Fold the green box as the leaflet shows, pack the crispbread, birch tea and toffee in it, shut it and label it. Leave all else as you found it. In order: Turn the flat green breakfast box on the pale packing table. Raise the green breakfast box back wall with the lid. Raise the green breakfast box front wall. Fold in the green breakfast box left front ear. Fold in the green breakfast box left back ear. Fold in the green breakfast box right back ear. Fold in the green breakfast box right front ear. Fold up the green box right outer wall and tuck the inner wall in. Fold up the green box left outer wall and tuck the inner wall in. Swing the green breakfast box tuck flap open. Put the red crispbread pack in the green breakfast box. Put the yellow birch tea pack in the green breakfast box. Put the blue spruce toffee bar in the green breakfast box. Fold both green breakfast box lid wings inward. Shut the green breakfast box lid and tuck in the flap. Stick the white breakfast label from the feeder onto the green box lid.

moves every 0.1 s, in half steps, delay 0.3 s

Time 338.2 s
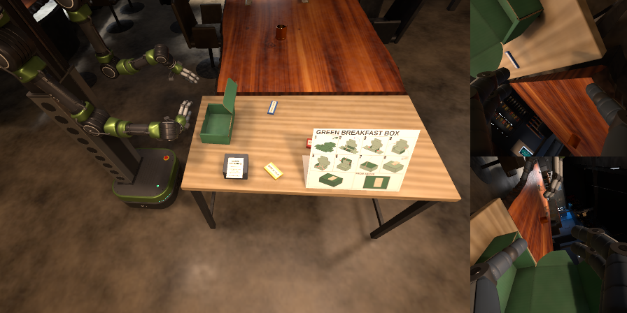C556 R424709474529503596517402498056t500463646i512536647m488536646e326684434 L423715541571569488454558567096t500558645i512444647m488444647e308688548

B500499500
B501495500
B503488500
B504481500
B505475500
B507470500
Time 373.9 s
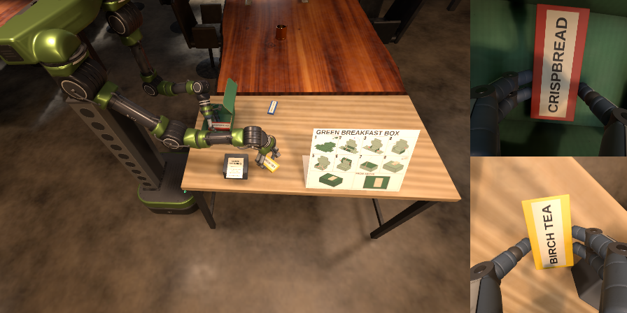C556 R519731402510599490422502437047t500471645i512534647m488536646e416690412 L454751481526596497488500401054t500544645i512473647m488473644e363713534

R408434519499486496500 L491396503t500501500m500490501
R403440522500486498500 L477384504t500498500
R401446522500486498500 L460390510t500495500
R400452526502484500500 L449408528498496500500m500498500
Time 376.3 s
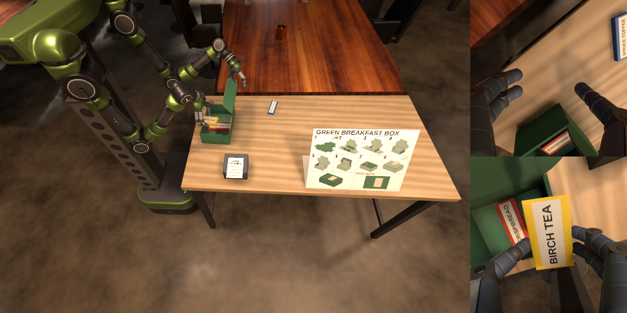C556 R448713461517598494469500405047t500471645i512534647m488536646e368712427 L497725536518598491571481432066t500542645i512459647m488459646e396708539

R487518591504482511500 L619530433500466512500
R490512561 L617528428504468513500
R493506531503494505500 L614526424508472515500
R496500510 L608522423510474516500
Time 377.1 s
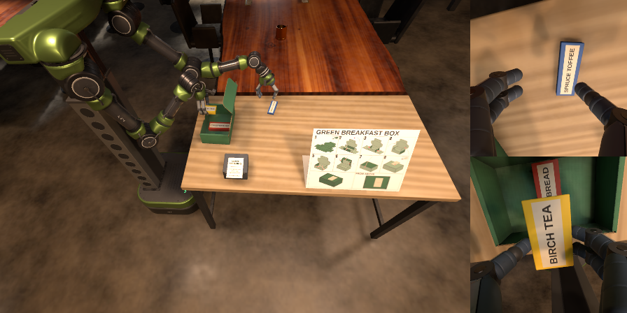C556 R445717482509600499482501402047t500471645i512534647m488536646e374711433 L536736515501600498593498464066t500542645i512459647m488459646e433684529

R496498501
hold
hold
hold
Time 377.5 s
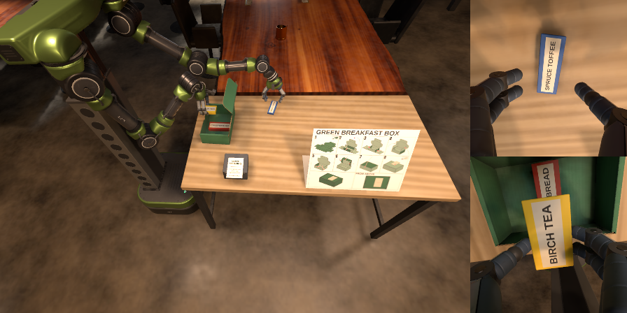C556 R445717482509600499483501402047t500471645i512534647m488536646e373711433 L541736512500600500594500467066t500542645i512459647m488459646e437678526

hold
R498498498 L497498495
R498498498
hold
L498498498
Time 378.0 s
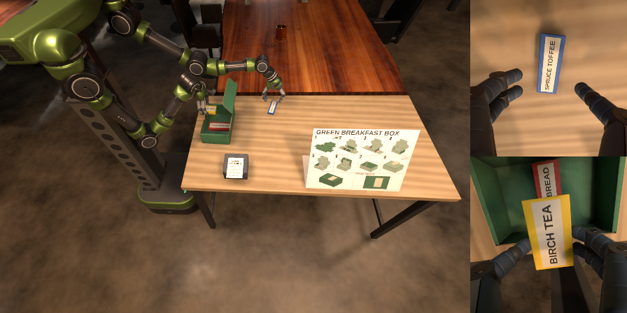C556 R445717482509600499483501402047t500471645i512534647m488536646e373711433 L541736512500600500594500467066t500542645i512459647m488459646e437678526

hold
hold
hold
R523512496 L498516500500502500500
R546528493 L498534500
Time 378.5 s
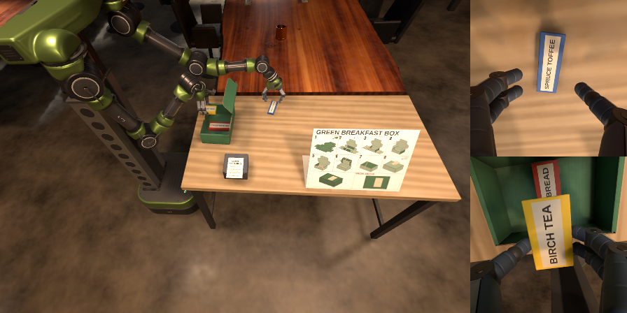C556 R445717482509600499483501402047t500471645i512534647m488536646e373711433 L541737511500600500594500467066t500542645i512459647m488459646e437678526

R560544492500502500500 L500550500
R556558491 L502554500500502500500
R541568495 L500548500
R523576496 L498542500
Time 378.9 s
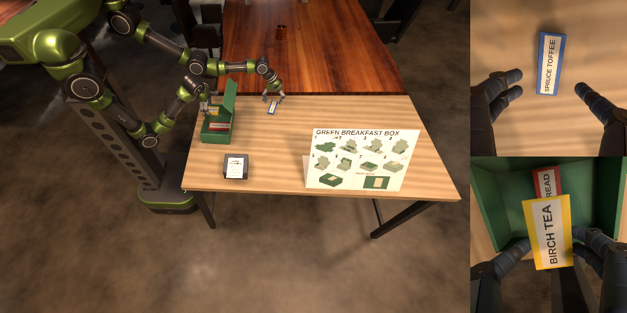C556 R451721481509600499482501402047t500471645i512534647m488536646e376710433 L541741511500600500594500466066t500542645i512459647m488459646e438677526

R511580498 L496532499
R504578499 L496524499
R500572498 L496520499
R498560498 L496516499
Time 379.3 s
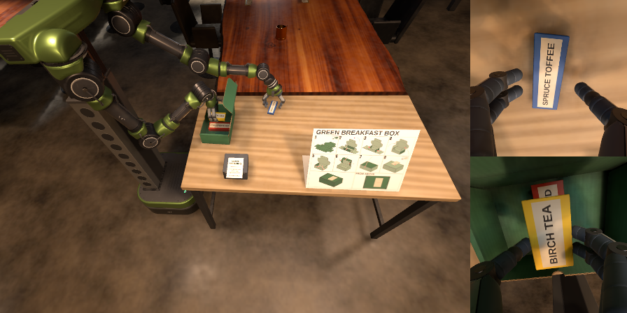C556 R457733481509600499482501402047t500471645i512534647m488536646e375711432 L541749511500600500594500466066t500542645i512459647m488459646e440674526

R498546500 L498510500
R498532500 Li500501500
R500518500
hold
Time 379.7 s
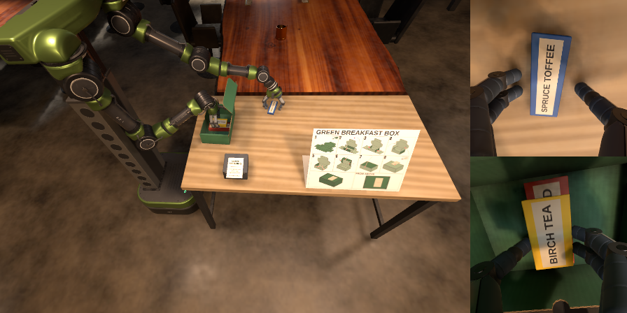C556 R457744480509600499482501402047t500471645i512534647m488536646e372711431 L541752511500600500594500466067t500542645i512458647m488459646e442671525

Ri500488497m500497500
hold
R498506500i500486497 Lm500499501
Li500502501
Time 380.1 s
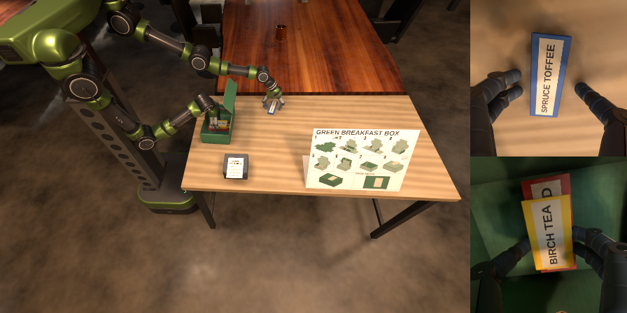C556 R457746481510600499482501402047t500471645i512534646m488536646e372711430 L541752511500600500594500466067t500542645i512458646m488459646e443670525

Rt500505499i500493499m500498500 Lt500495500i500505500m500505500
Rt500500501i500500501m500499500 Lm500505500
Rt500498500i500501500m500502500 Lt500495500i500505500m500505500
Rt500497500i500502500m500503500 Lt500495500i500505500m500505500
Rt500497500i500503500m500505501 Lt500495500
Rt500492500i500505500m500507501 Lt500495500i500505500m500505500
Ri500503500m500508501 Lt500495500i500505500m500505500
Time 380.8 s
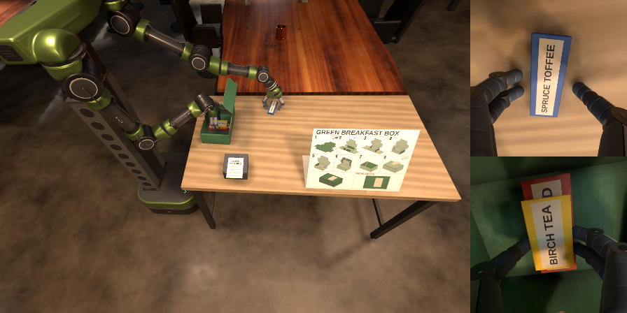C556 R457746481510600499482501402050t500469646i512536647m488537646e372711430 L541752511500600500594500466061t500538645i512460646m488461646e443670525

Ri500500499m500509501 Lt500495500
Ri500499500m500508501 Lt500495500i500505500m500505500
Rm500506501 Lt500495500
Rm500502501 Lt500495500i500505500m500505500
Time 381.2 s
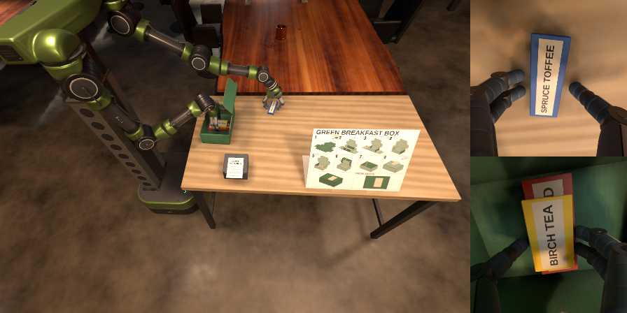C556 R457746481510600499482501402060t500463646i512540647m488539646e372711431 L542752511500600500594500466054t500535645i512462646m488464646e443670525

Rm500495500 L492506501t500495500
Rm500492500 Lt500495500i500505500m500505500
Lt500495500
Lt500495500i500504500m500504500
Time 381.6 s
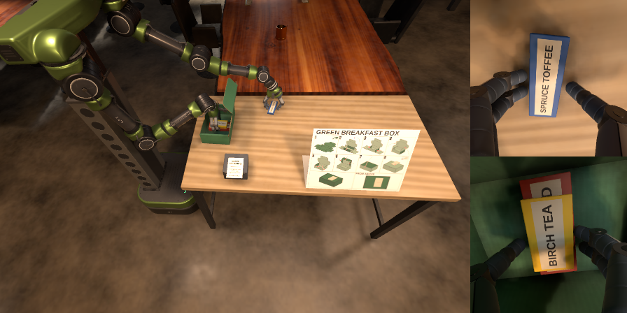C556 R457747480509600499482501402065t500461646i512539646m488546647e372712430 L542752511500600500594500466046t500530645i512466646m488467646e442671526

Rm500497500 Lt500495500i500504500m500504500
Rm500497500 Lt500495500i500504500m500504500
Lt500499500i500501500m500499500
Lt500496499i500502500m500502500
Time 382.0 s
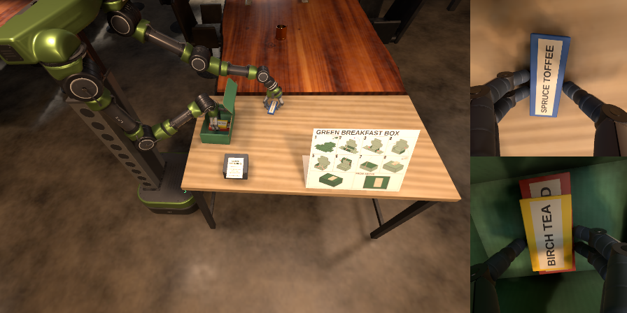C556 R457747480509600499482501402062t500461646i512539646m488540647e372711430 L542752511500600500594499466040t500526645i512469646m488469646e442671526

Rm500498499 Lt500492497i500505499m500506499
Lt500488496i500508498m500508498
Lt500489497
Rm500499500 Lm500508499
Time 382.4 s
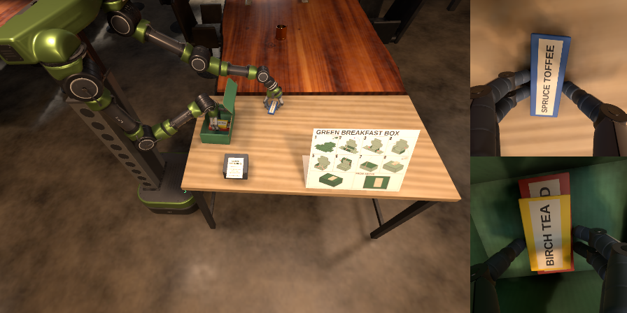C556 R457747480509600499482501402061t500461646i512539646m488539647e372711430 L542752511501600500594499466037t500525646i512470646m488470646e442671526

hold
R500488500
R498466500
R498436500m500500501
R496408499m500501500
R486392498m500501500
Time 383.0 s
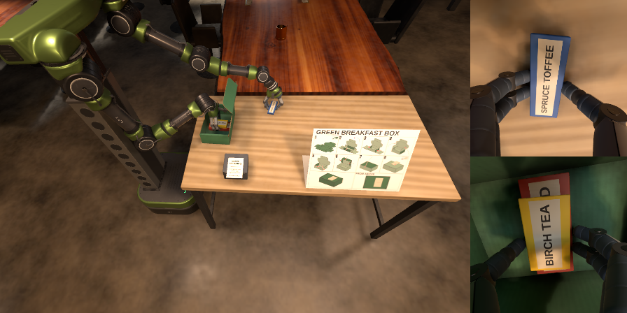C556 R457747480509600499482501402060t500461646i512539646m488538646e372711430 L542752511500600500594500466035t500523645i512471646m488471646e442671526

R473386491
R458400475501498496500
R443424450502492490500
R449456431503486482500
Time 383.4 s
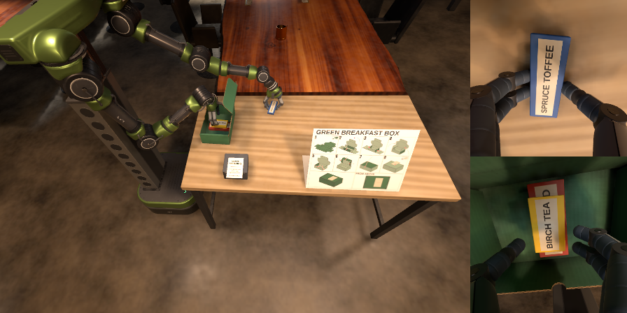C556 R457733480510600499482501402060t500461646i512539646m488538647e375711432 L542752511500600500594500466035t500523645i512471646m488471646e442671526

R471486420504480474500
R496504416507476469500
R510514416508474465500
R516518417508472463500 L494496499
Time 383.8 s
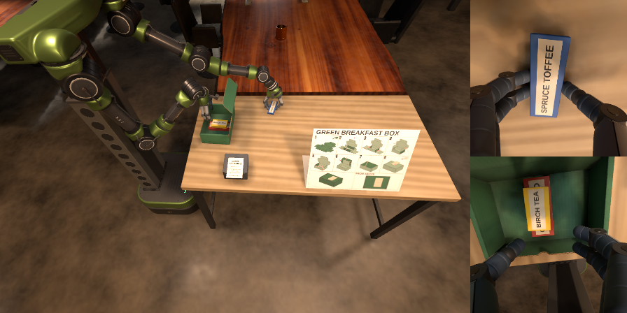C556 R449719474515599501486503401061t500461646i512539646m488538647e371712429 L542752511500600500594500466035t500523645i512471646m488471646e442671526

R516520417509472461500 L494476499
R516520417509472461500 L494452499
R516518417509472461500 L498424502
R514518417508472463500 L496426501
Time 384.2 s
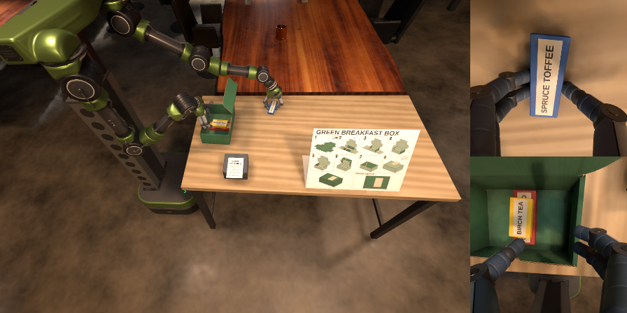C556 R450721460533594509502509400061t500461646i512539646m488538647e358713424 L542752511500600500594500466035t500523645i512471646m488471646e442671526

R516518416508472463500 L496450501
R516520417506474463500
R517518422506474463500 L498494500
R513514437505480470500
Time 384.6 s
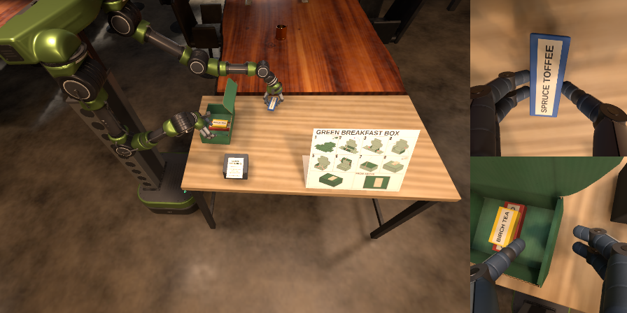C556 R454724444552582523523512403061t500461646i512539646m488538647e349713424 L541741511500600500594499466035t500523645i512471646m488471646e438676526

R508506463503488482500
R503502484
hold
hold
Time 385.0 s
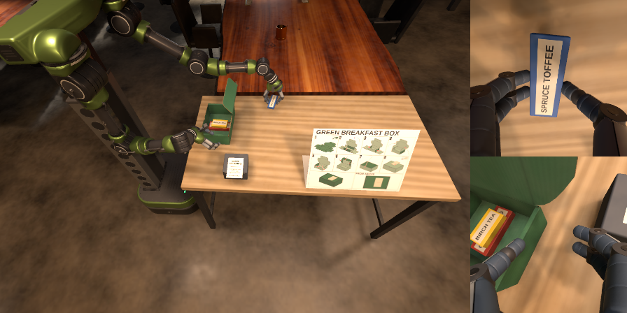C556 R457727432563570534538510408061t500461646i512539646m488538647e350713425 L541740511500600500594500466035t500523645i512471646m488471646e438676526

hold
hold
hold
R498500502 L498496502
hold
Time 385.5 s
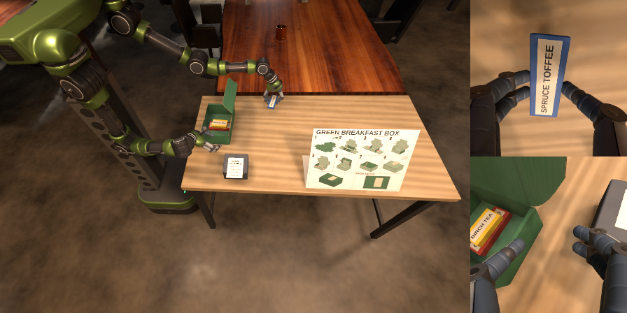C556 R457727431564569535539509409061t500461646i512539646m488538647e350713425 L541740511500600500594500466035t500523645i512471646m488471646e438676526

hold
R498498502 L498498502
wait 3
R498496500 L498496502
R498490500e502490498 L498488502e504484499
R498478500e502478498 L498476502e504472499
R498464500e502462498 L498460500e504456499
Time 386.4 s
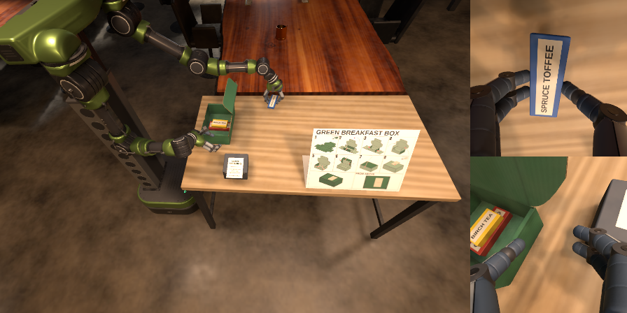C556 R457727431564569535539509409061t500461646i512539646m488538647e350713425 L541740511500600500594500466035t500523645i512471646m488471646e439676526

R498450502e502452498 L496450499e504448499
R498438502e504448499 L496438499e502442498
R498434502e507446497 L496434499e502442500
R498436500e507446497 L498434500e504442501
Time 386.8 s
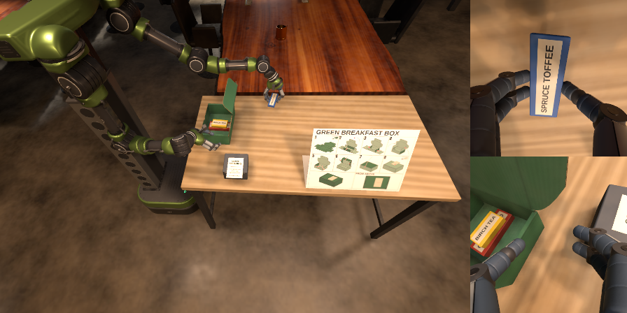C556 R457722431564569535539509409061t500461646i512539646m488538647e350708425 L541734511500600500594500466035t500523645i512471646m488471646e439671526

R498440500e504448499 L498438502e504442501
R498446500e502448498 L498444502e504442501
R498448500e502448498 L498446502e504442501
R498446500e502448498 L496446499t500491498i500508499m500509498e504442499
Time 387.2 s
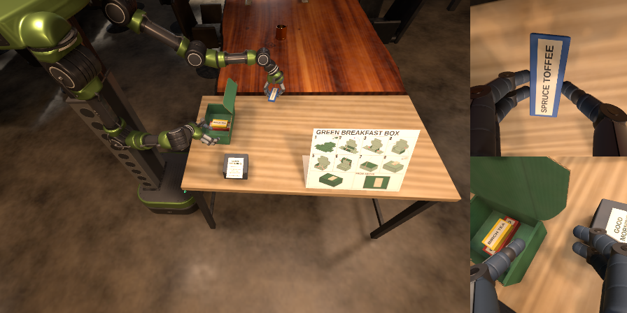C556 R457711431564569535539509409061t500461646i512539646m488538647e350699425 L541724511500600500594500466035t500523645i512471646m488471646e438662526

R498448500e502446498 L496446499e504442499
R498446502e502446498 L496444499e504440499
R498446502e502446498 L498444502e504440499
R498444502e502446498 L498442502e504440499
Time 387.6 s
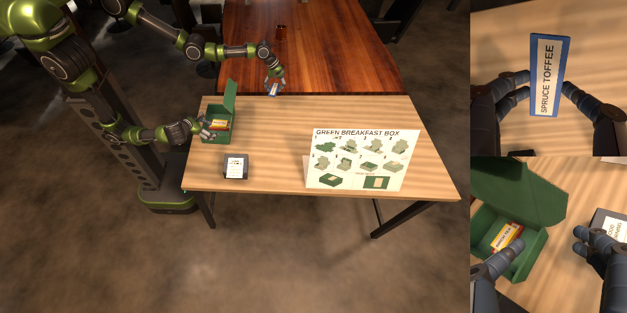C556 R457703431564569534539509409061t500461646i512539646m488538647e350692425 L541716511500600500594500466035t500523645i512471646m488471646e438656526

R498446500e502446498 L498444502e504440499
R498444500e504446499 L496442499e504440499
R496444499e504446499 L496444499e504440499
R496446499e502446498 L496444499e504440499
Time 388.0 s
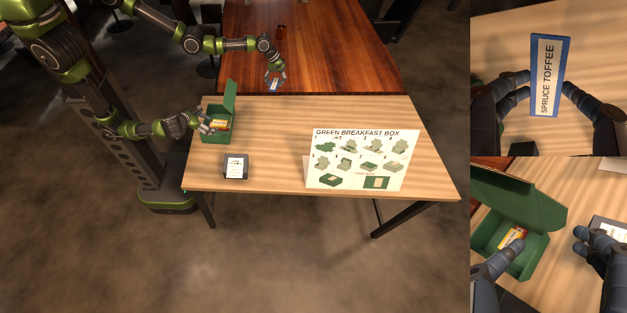C556 R457694431564569535539509409061t500461646i512539646m488538647e350683425 L541707511500600500594500466035t500524645i512471646m488471646e438646526

R498446500e502446498 L498444500e504440499
R498446502e504446499 L498444502e504440499
R498450502e502446498 L498450502e506440499
R498460502e500450500 L496460501e506442499
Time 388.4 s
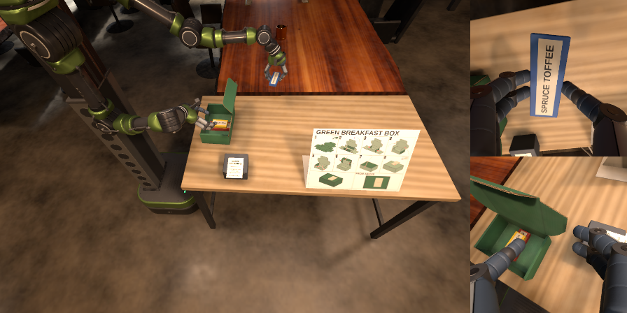C556 R457685431564569535539509409061t500461646i512539646m488538647e350674425 L541698511500600500594500466035t500524645i512471646m488471646e438637526

R498476500e500464500 L496474499e506458499
R498488500
hold
hold
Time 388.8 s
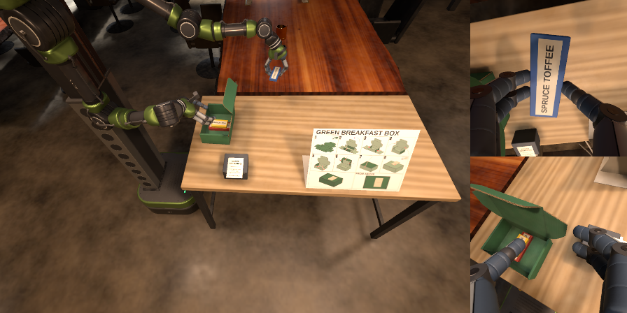C556 R457677431564569535539509409061t500461646i512539646m488538647e350665425 L541690511500600500594500466035t500524645i512471646m488471646e438628526

L498496502
B494506496
B485517490
B475529484
B471534481
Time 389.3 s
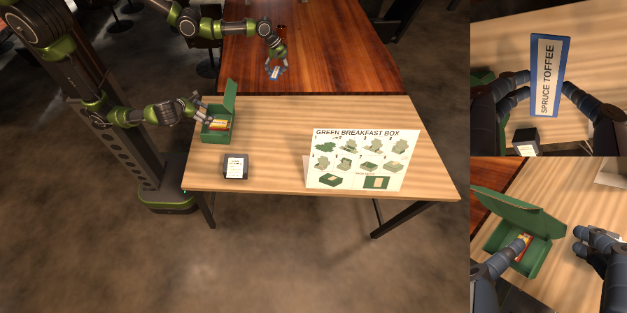C556 R457677431564569534539509409061t500461646i512539646m488538647e350662425 L541690511500600500594500466035t500524645i512471646m488471646e438626526

B472533483
B480524488
B491511494
hold
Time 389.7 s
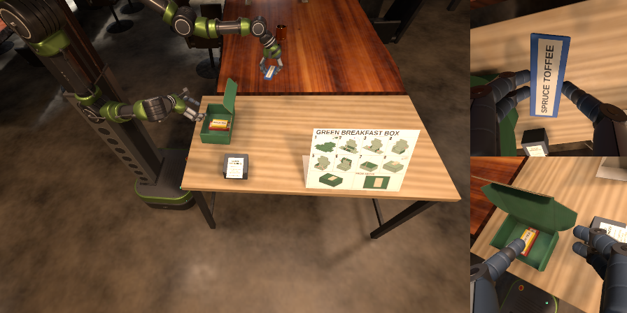C556 R443676441566569531534509407061t500461646i512539646m488538647e336662440 L531689516500600499592499461035t500524645i512471646m488471646e430627536

hold
hold
hold
hold
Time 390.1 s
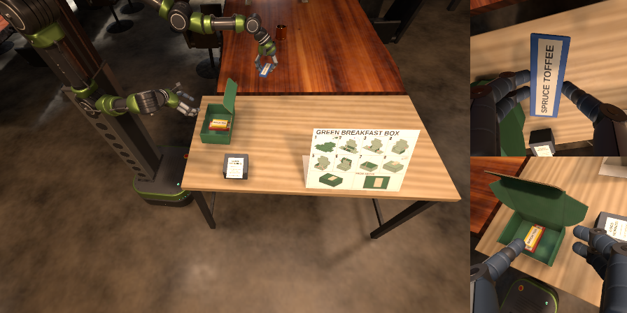C556 R442677441566569530533509406061t500461646i512539646m488538647e335662443 L531690516500600500591500460035t500524645i512471646m488471646e429625537

hold
hold
hold
hold
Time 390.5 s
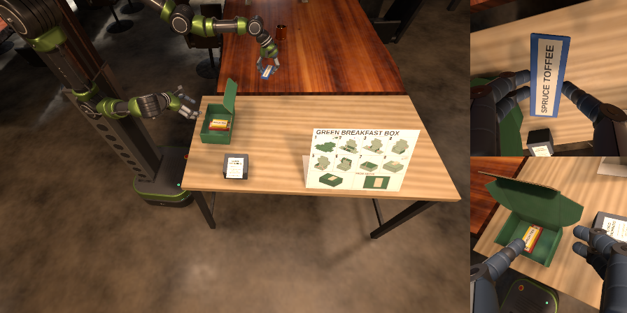C556 R441677441566569530533509406061t500461646i512539646m488538647e334662442 L531689516500600500591500460035t500524645i512471646m488471646e429626537

hold
hold
hold
R500504502t500502500i500497500m500498500 L458492509496506497500
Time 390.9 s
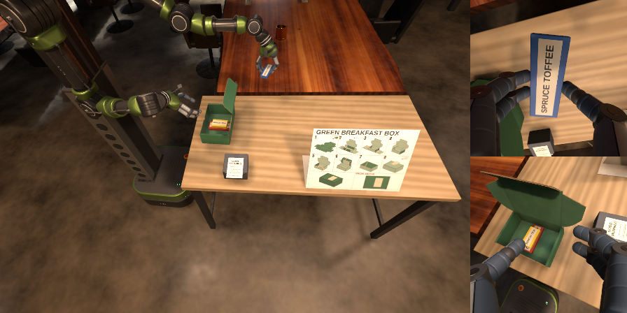C556 R442677442566569530533509406061t500461646i512539646m488538647e334662443 L531690516500600500591500460035t500524645i512471646m488471646e429625537

R508512499t500504500m500497500 L423488513495514495500
R515522494500498500500t500501500i500499500m500499500 L388488518493520495500
R517528493i500499500m500499500 L373486519493524495500
R520532491 L365490522492526497500
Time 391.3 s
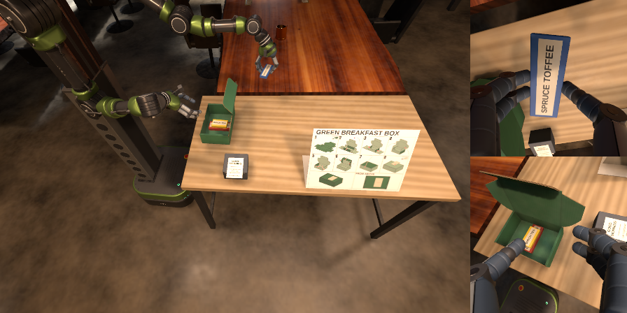C556 R442678441566569530533509406057t500463646i512537647m488537647e334662442 L526689517501600498590498457035t500524645i512471646m488471646e423632539

R522534491500498500500 L361492521492526497500
R524534492 L361498521490526498500
R523534494 L363500522490526498500
R523534494500498498500 L363502522490526500500
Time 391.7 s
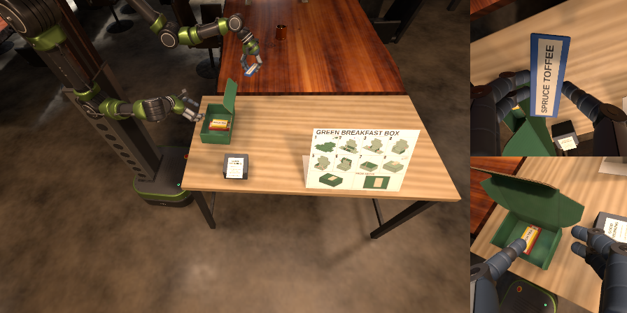C556 R445682440566569531534510407057t500463646i512536647m488536647e337662441 L507687520504600494584494446035t500524645i512471646m488471646e408646542

R522534491 L363504520492526501500
R522534491 L366508504494526499500
R522532491498498500500 L369512482498526500500
R522532491 L381520450502526498500
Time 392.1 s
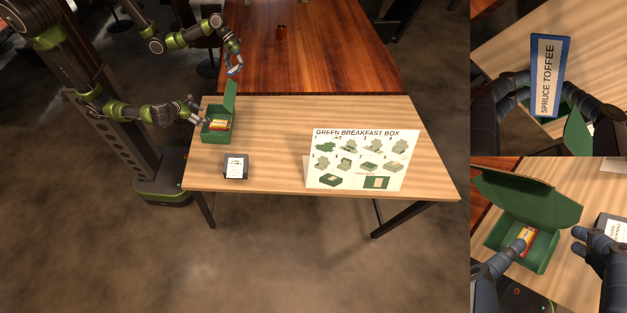C556 R450689439565568532536510407057t500463646i512536647m488536647e341662439 L482687523504599488574489434035t500524645i512471646m488471646e383658547

R522534491 L397526424508524499500
R522534489500498500500 L415540405510526500500
R524534490 L432550397510526502500
R524534492500498500500 L443562393510528504500
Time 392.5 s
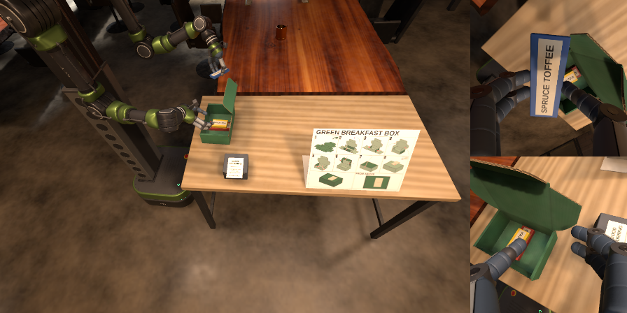C556 R454695437565568533537509407057t500463646i512536647m488536647e345662438 L461691517503599488563489424035t500524645i512471646m488471646e366662548

R524534492500498500500 L453566393508528503500
R521534493 L457570393508530503500
R521532493500498500500 L461572394508530503500
R519532493 L475576405506526501500
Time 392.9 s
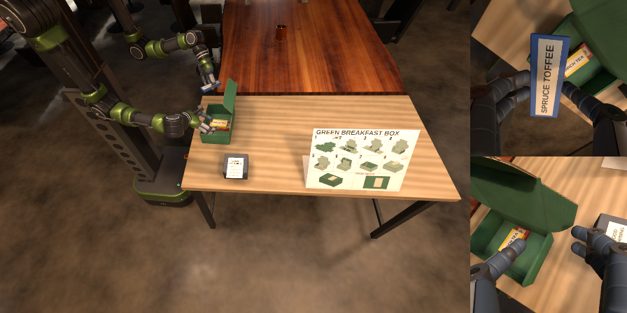C556 R458701436565568534538509408057t500463646i512536647m488536647e350662436 L451700499501600494551495414035t500524645i512471646m488471646e362662547

R521532493498498500500 L495580420504520501500
R519530493 L521584447502514500500
R517526495 L541582470
R511516498500498500500 L545580487
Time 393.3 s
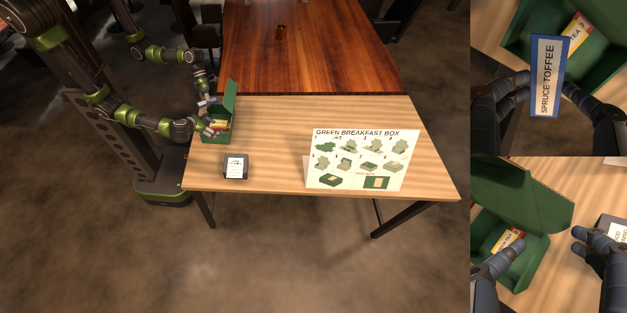C556 R462707434564568534539509408057t500463646i512536647m488536647e354661434 L447713483499600499537499407035t500524645i512471646m488471646e366662543

L539578494
L527578498
L518574499
L510562500
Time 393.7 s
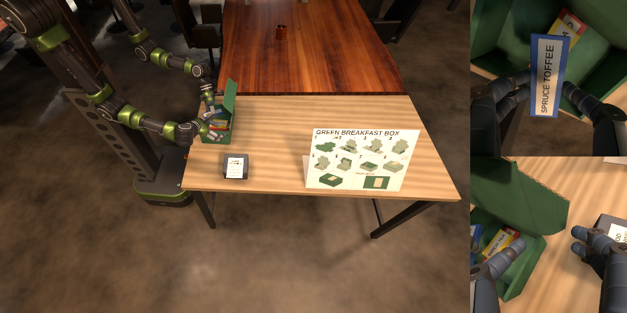C556 R465710434564569535540509409057t500463646i512536647m488536647e357661432 L453726479498600500533500406035t500524645i512471646m488471646e372660539

L504550501
R498498500 L502536502
L498526502
L498516502
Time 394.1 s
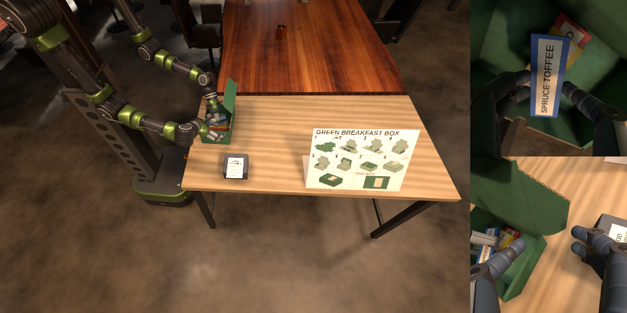C556 R465710434564569535540509409057t500463646i512536647m488536647e357660432 L456739478498600499533500406035t500524645i512471646m488471646e379658536

hold
hold
L498504502
hold
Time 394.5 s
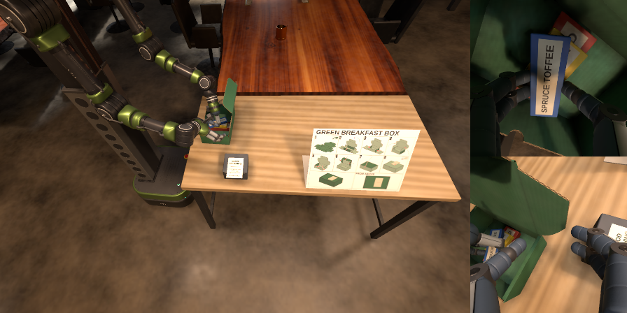C556 R465710433564568535540509409057t500463646i512536647m488536647e357660432 L457742478499600499534500406035t500524645i512471646m488471646e380658536

hold
Lt500495499i500504499m500505499
L498502502t500499500i500501500m500501500
L498500502t500501500i500499500m500499500
L498494502t500503500i500497500m500497500
L495476503t500504500i500496500m500496500
L493452503t500510499i500492500m500492500
L485422506t500510500i500494501m500494501
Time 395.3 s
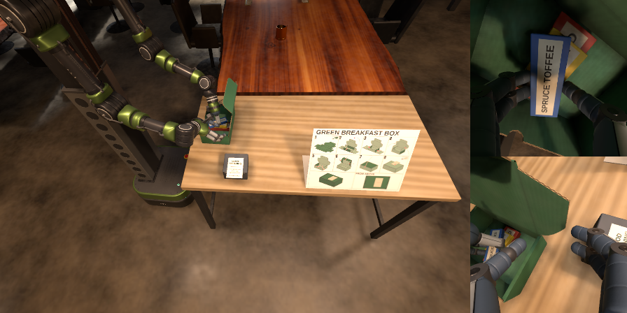C556 R465710433564568535540509409057t500463646i512536647m488536647e357660432 L457742478499600499533500406037t500525646i512471646m488471646e380658535

L478404511i500498501m500497501
L475404526499506494500
L479418543496514487500i500501500m500501500
L492446558493522479500
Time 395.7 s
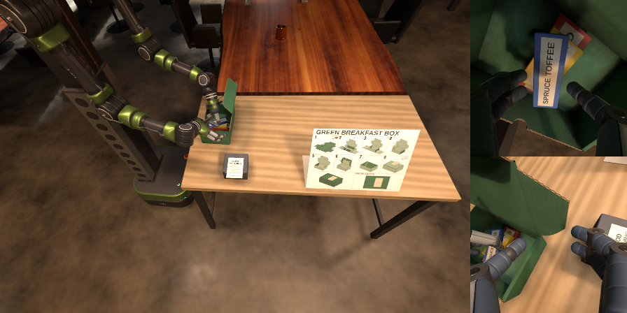C556 R465710433564569535540509409057t500463646i512536647m488536647e357660432 L456736479499600499533500406052t500534645i512464646m488464646e377659537

L506468564490528472500
L515484565489530470500
L517490566489530468500
L520490564489530468500
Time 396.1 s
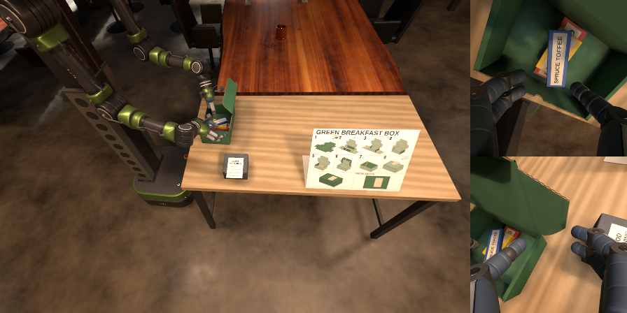C556 R465710433564568535540509409057t500463646i512536647m488536647e357660432 L453721485507600496525495403055t500537646i512464647m488464647e366662544

L519490566489530468500
L519488566491532468500
L521488566491532468500
L523486567491532468500
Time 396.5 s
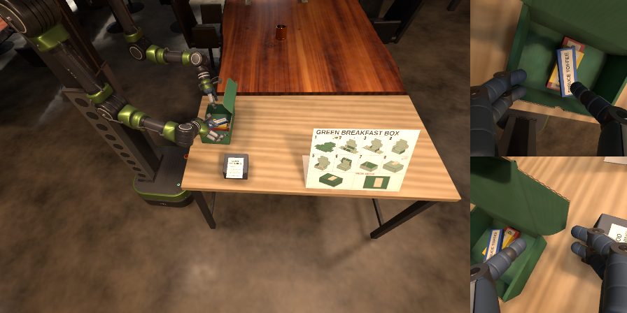C556 R465710434564569535540509409057t500463646i512536647m488536647e357660432 L456719495522597488508486401055t500537646i512464647m488464647e361662547

L523486567489530468500
L526484563491530468500
L529486558491532468500
L534484548493534468500
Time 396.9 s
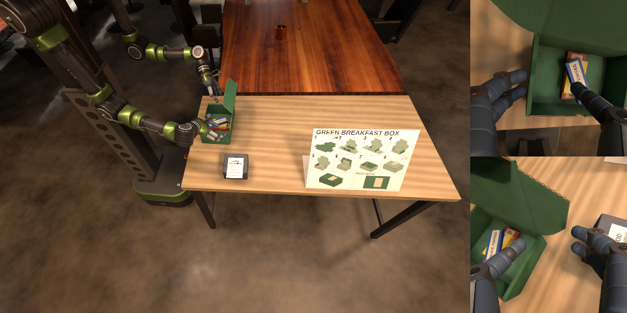C556 R465710434564568535540509409057t500463646i512536647m488536647e357660432 L460717506536591477487481403055t500537646i512464647m488464647e358662549

L538482541495534469500
L541482533497534471500
L542482525499534471500
L543482521500534474500
